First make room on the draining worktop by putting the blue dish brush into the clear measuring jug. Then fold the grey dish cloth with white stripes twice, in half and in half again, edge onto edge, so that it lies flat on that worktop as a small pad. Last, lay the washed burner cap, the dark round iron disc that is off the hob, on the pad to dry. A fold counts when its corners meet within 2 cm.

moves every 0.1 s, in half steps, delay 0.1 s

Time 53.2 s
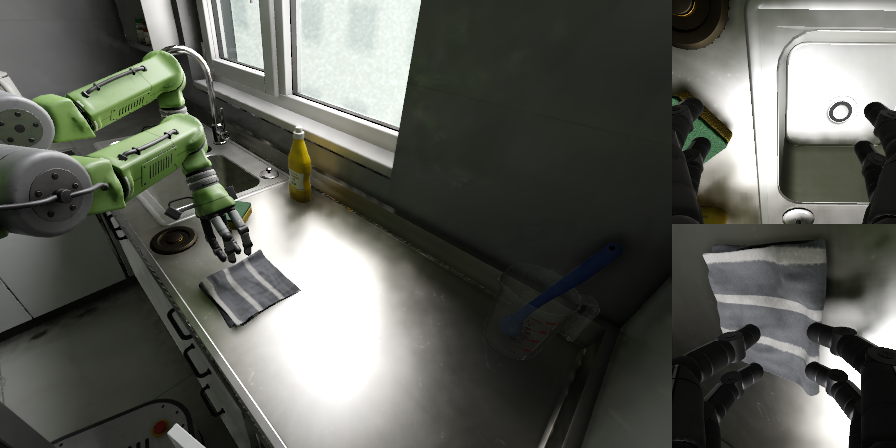C536 R452611378535587465439549561036t518474647i518526647m482526647r482474647e415546326 L406601443500600500432500574126t518572647i518428646m482428646r482571646e370546375

R590430439519500520500
R606438429520500523500
R605446431519500520500
R568468453512500512500e529484468 Le502518505
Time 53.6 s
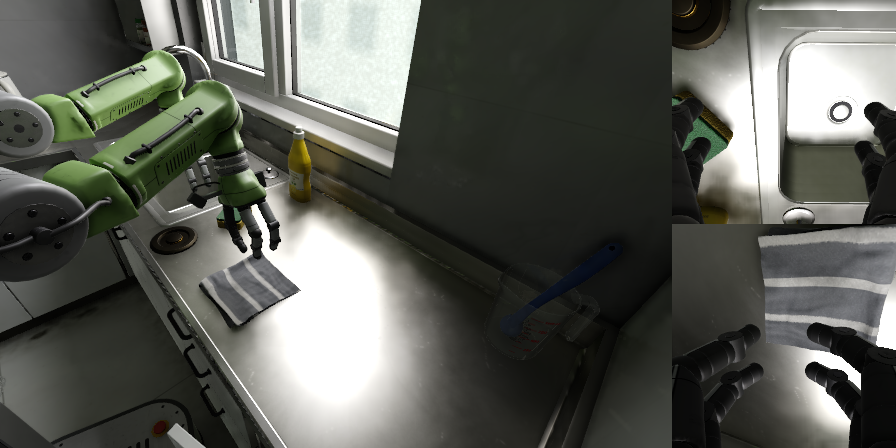C536 R470598366521596479432530567036t518474647i518526647m482526647r482474647e423546312 L406601443500600500432500574126t518572647i518428646m482428646r482571646e370546375

R525486481e512488488 Le505534509
hold
Le505544512
hold
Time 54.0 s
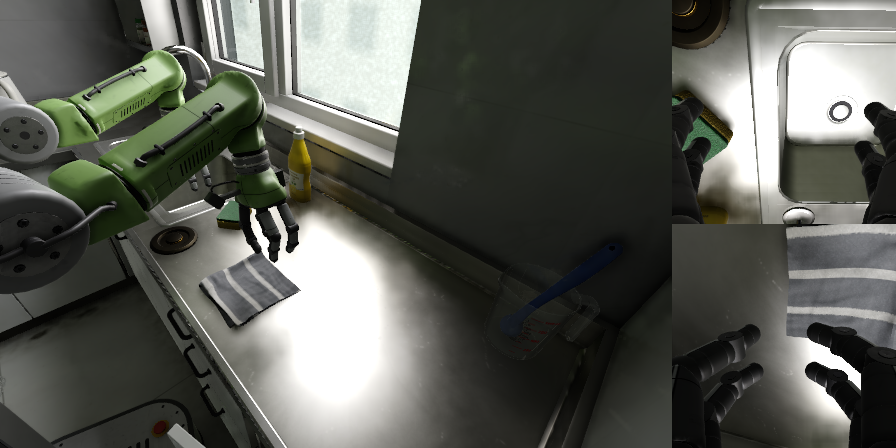C536 R475595363517597482431525568036t518474647i518526647m482526647r482474647e427545307 L406601443500600500432500574126t518572647i518428646m482428646r482571646e370548376

R505498494502500501500 L501500494
R543488467509500509500 L503502477
R585476441516500517500 L504508455
R603474430521500521500 L505514431
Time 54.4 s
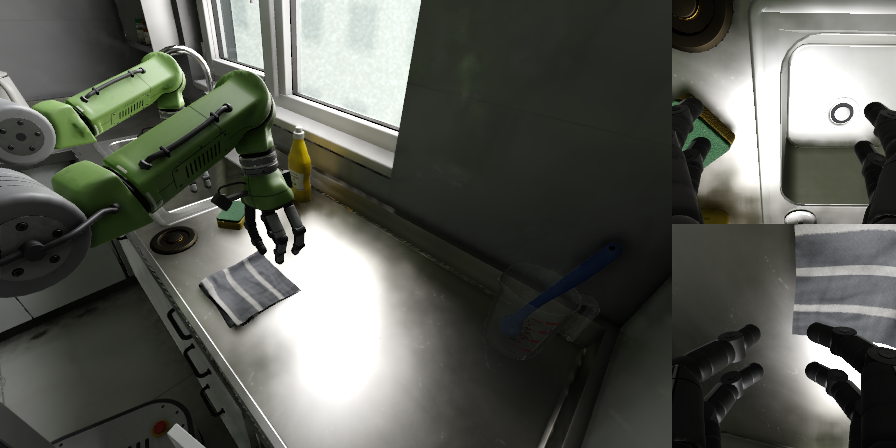C536 R481594359514598486430520569036t518474647i518526647m482526647r482474647e428545306 L406602441500600500432500574126t518572647i518428646m482428646r482571646e370549374

R597480434520500519500 L506518416
R575488448515500514500 L506522410
R549490464511500510500 L506524411
R524494483 L504524411
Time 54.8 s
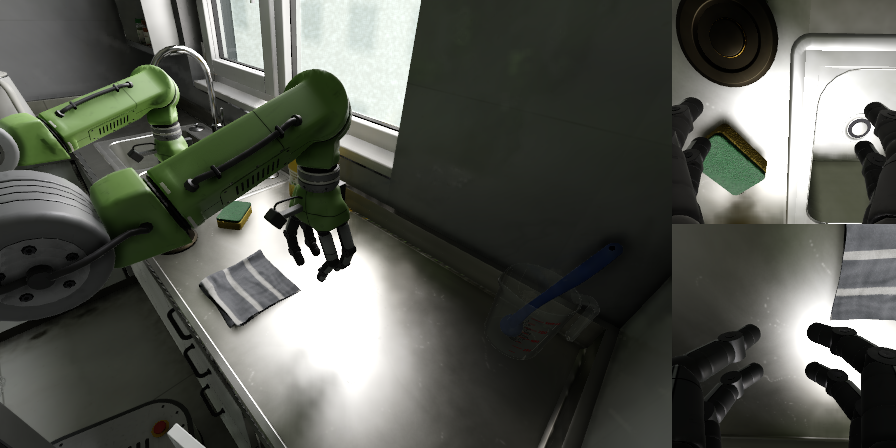C536 R499590348501600499429502570036t518474647i518526647m482526647r482474647e439542300 L408606424500600501432499574126t518572647i518428646m482428646r482571646e364550363

R497498501500500500500 L496502498500500500500
hold
L497502496
hold
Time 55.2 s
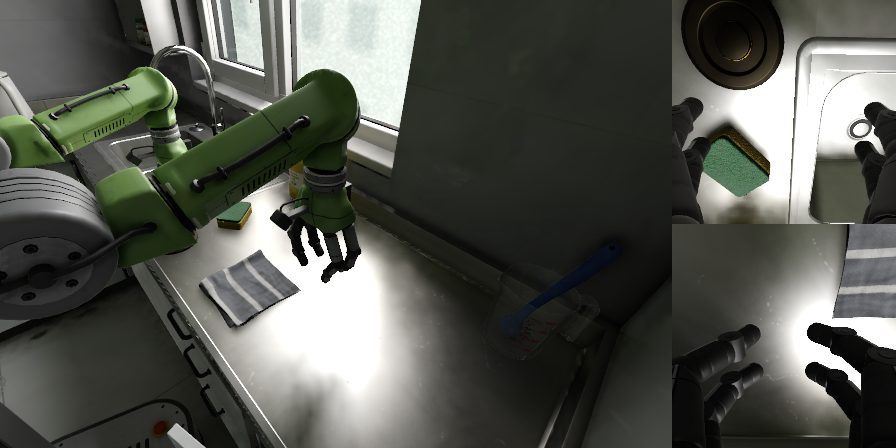C536 R499590348500600499429501570036t518474647i518526647m482526647r482474647e441542300 L408606424500600502432499573126t518572647i518428646m482428646r482571646e363550361

hold
L499498497500500500500
hold
hold
hold
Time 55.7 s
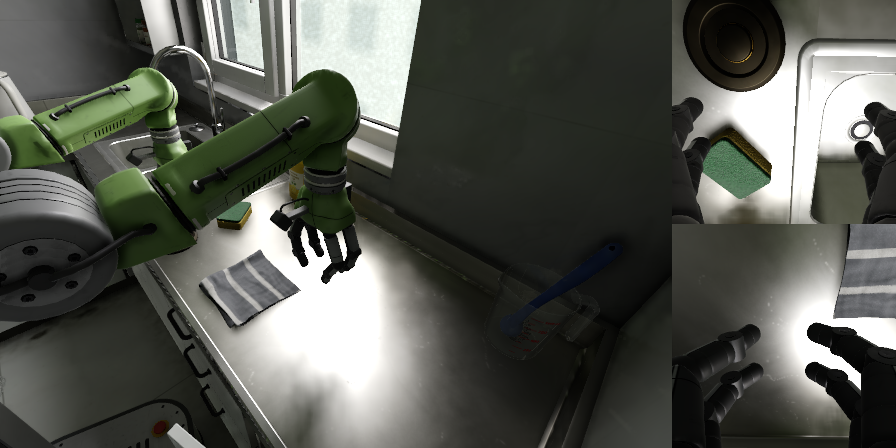C536 R499590347500600499429501570036t518474647i518526647m482526647r482474647e441542300 L408606424500600502432499573126t518572647i518428646m482428646r482571646e363550361

hold
L499498497
hold
hold
R498500499
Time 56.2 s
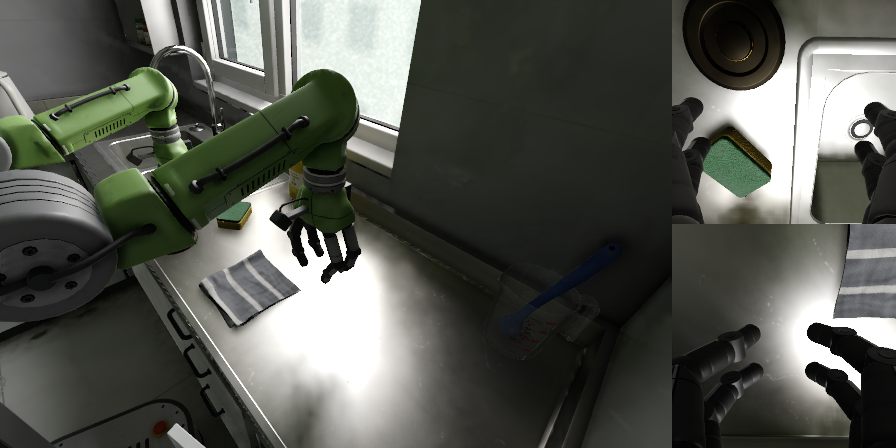C536 R499590347500600499429501570036t518474647i518526647m482526647r482474647e441542299 L408606424500600502432499574126t518572647i518428646m482428646r482571646e363550361

R497500501 L496502498499500502500
R488502507497500496500 L493498514
R479502512495500496500 L495490533
R483500507
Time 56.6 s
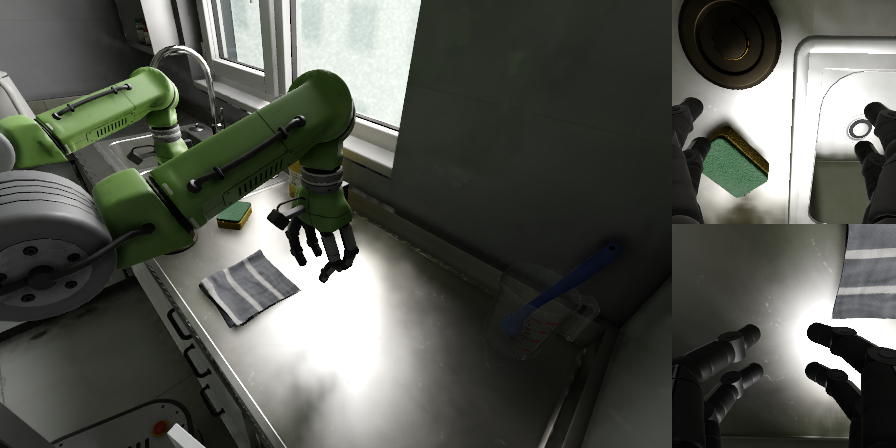C536 R497591349502600497429503570036t518474647i518526647m482526647r482474647e439543300 L408605427500600502432499574126t518572647i518428646m482428646r482571646e364550363

hold
R499498497 L498498495
R500488496e502490501 L500488496e500490500
R500472496e500474500 L500472496e502474501
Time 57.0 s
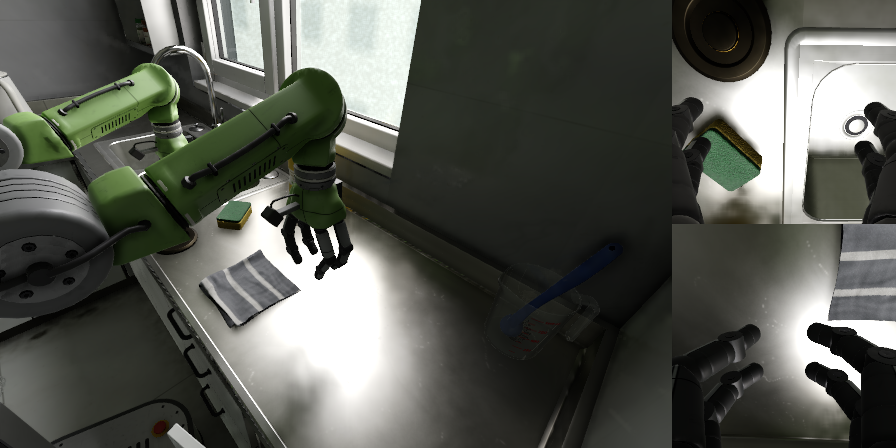C536 R496590349502600497429504570036t518474647i518526647m482526647r482474647e439542300 L407604428500600502432499574126t518572647i518428646m482428646r482572646e364549364

R499456497e500458500 L499456497e501460503
R498448499e502450501 L498446499e501452503
R498446499e502450501 L498446499e501450503
R498448499e502452501 L498450499e501452503
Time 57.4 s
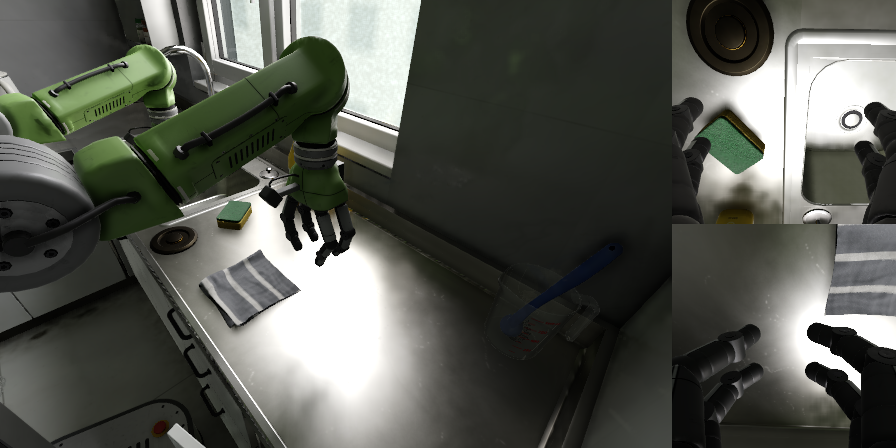C536 R497581349502600497429504570036t518474647i518526647m482526647r482474647e439535300 L408595428500600502432499574126t518572647i518428646m482428646r482572646e365543364

R499452497e500454500 L499454497e502454501
R499456497e500454500 L499456497e502454501
R499466497e500458500 L499464497e500458500
R499482497
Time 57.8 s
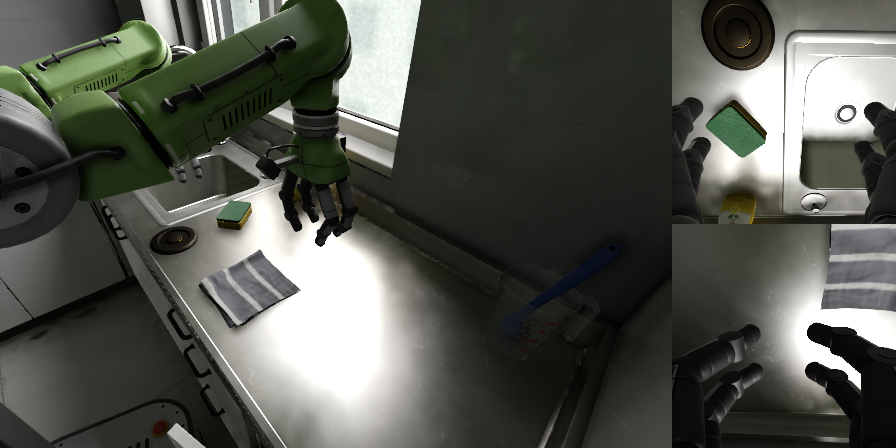C536 R497571349502600497429504570036t518474647i518526647m482526647r482474647e439525300 L408585428500600502432499574126t518572647i518428646m482428646r482572646e365533364

hold
L499498497
hold
hold
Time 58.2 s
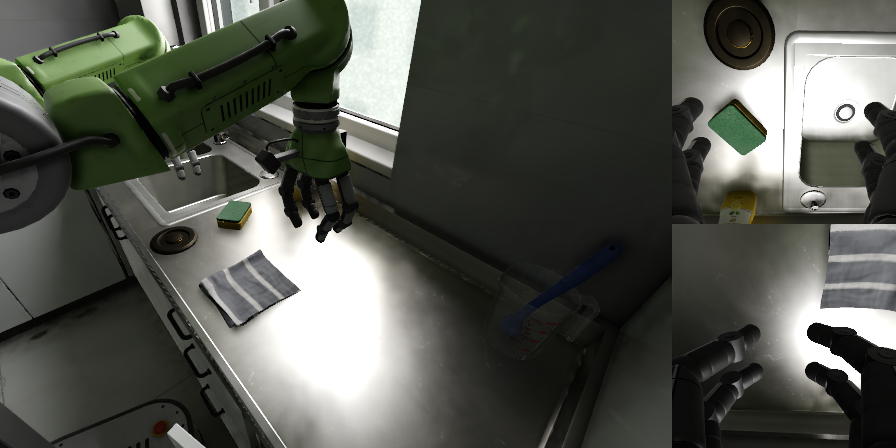C536 R497570349502600497429504570036t518474647i518526647m482526647r482474647e439522300 L408584428500600502432499574126t518572647i518428646m482428646r482572646e364530364

R482508487500492500500t500499500i500501500m500501500r500499500 L500512487496500503500
R466522474500484500500t500493500i500507500m500507500r500494500 L502528474494500504500
R449540459502474501500t500488500i500512500m500512500r500488500 L502542463492500507500
R436550449502468501500t500484500i500516500m500516500r500484500 L503548457492500507500
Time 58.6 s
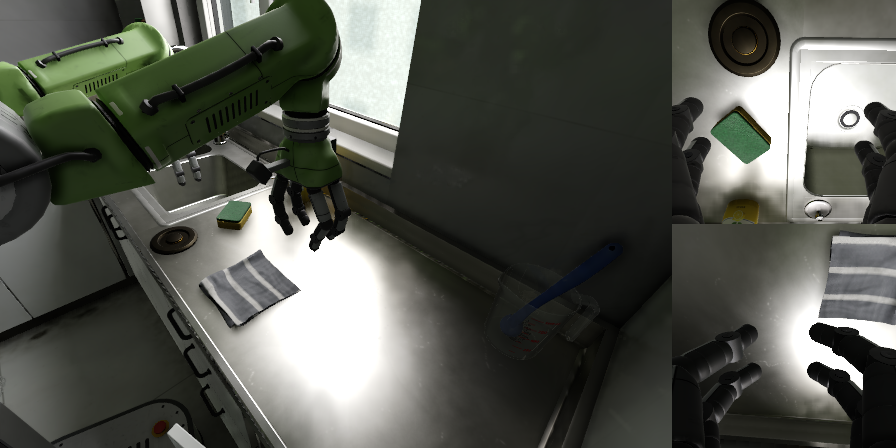C536 R491575345502600498422503562049t518467647i518532647m482532647r482468647e433526295 L408590424497600498432499574126t518572647i518428646m482428646r482572646e364531363

R430556443501464503500t500483500i500518500m500518500r500482500 L502550454492500507500
R427556444501462503500t500483500i500518500m500518500r500482500 L501548458492500507500
R429556445501462503500t500483500i500518500m500518500r500482500 L499550462493500505500
R429558445501464503500t500483499i500518499m500518499r500482499 L500548464496500505500
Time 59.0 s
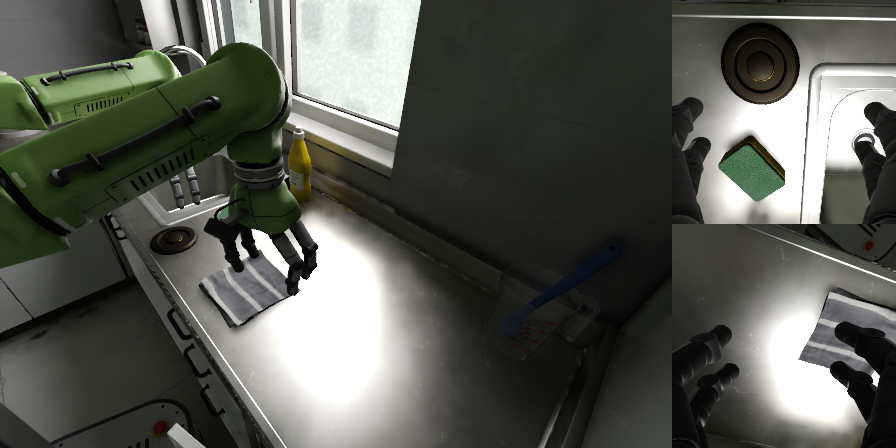C536 R476586334502600499408502540093t518445647i518554647m482554647r482446647e419534282 L408600415491599492432500574126t518572647i518428646m482428646r482572646e364533362

R431558446501464503500t500485500i500518499m500518499r500482499 L496546467496500505500
R433552450501466503500t500490500 L493542468
R446540460500472500500t500492500 L493536474497500501500
R463528471500480500500t500496499 L495530478
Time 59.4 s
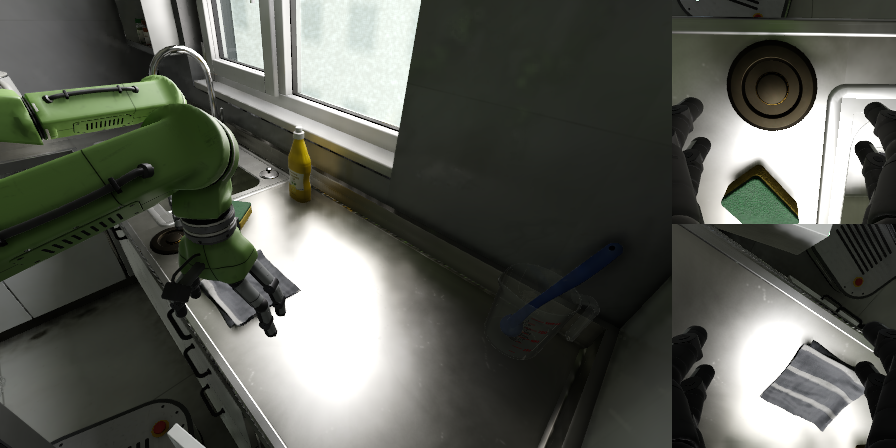C536 R464596325501600500402500519126t518430647i518571646m482571646r482429646e409537273 L408608409489599490432500574126t518572647i518428646m482428646r482572646e363535360

R481516484t500499499 L497518487
Rt500501500
hold
hold
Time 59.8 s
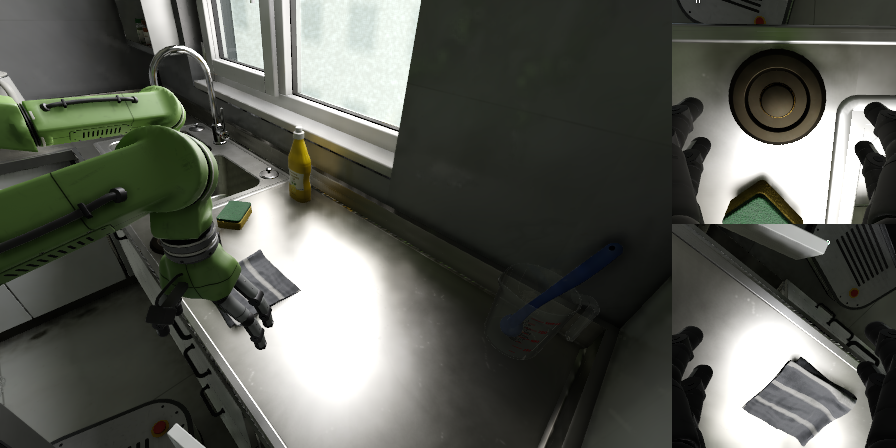C536 R461599322501600500401501513126t518428646i518572646m482572646r482428646e404538269 L407612407489599489432500574126t518572647i518428646m482428646r482572646e362536359

hold
hold
L515496487504500500500
L532494476509498500500
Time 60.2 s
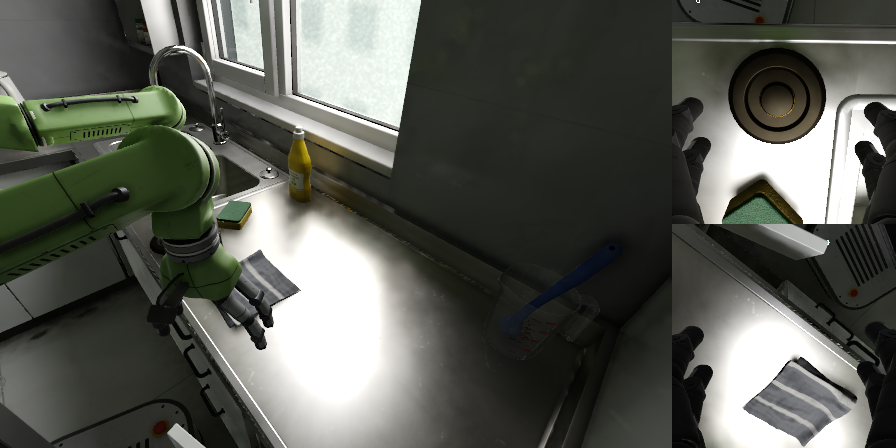C536 R461599322500600500401500513126t518428647i518572646m482572646r482428646e404538269 L407612407489599489432500574126t518572647i518428646m482428646r482572646e362536359

L498498499500500500500
L481502511
hold
hold
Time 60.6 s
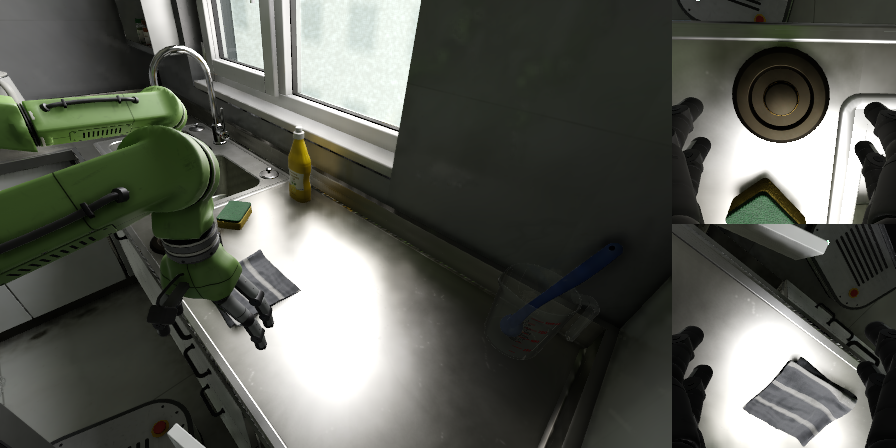C536 R461599322500600500401500513126t518428647i518572646m482572646r482428646e404538269 L408612407489599490432500573126t518572647i518428646m482428646r482572646e362536359

hold
L502498496
L518498495
L538498492503500499500
